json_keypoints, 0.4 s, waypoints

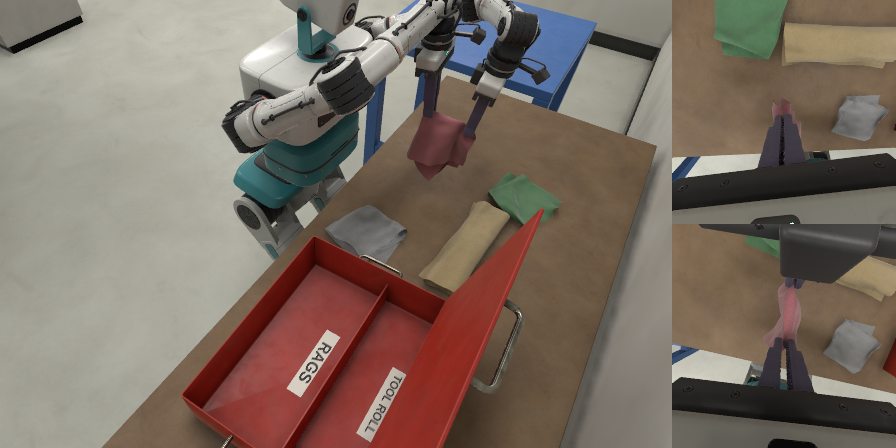R 342 89 236, 7 0 -100, 15 -99 1, 9. L 447 104 216, -13 -3 -99, 16 -99 1, 3. Base. Camera 704 -803 904, -38 53 -76, 81 59 1
{"right": {"points": [333.7, 88.2, 355.4, 340.0, 103.0, 235.6, 344.2, 74.6, 235.8]}, "left": {"points": [463.2, 107.2, 334.6, 448.8, 92.2, 215.8, 445.2, 114.8, 215.6]}, "base": [0.0, 0.0, 0.000]}

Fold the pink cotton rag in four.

{"right": {"points": [328.3, 64.6, 360.3, 332.4, 94.1, 241.5, 346.4, 47.0, 240.5]}, "left": {"points": [446.4, 108.4, 356.3, 446.2, 92.7, 236.6, 443.5, 118.7, 236.1]}, "base": [0.2, 0.0, 0.000]}
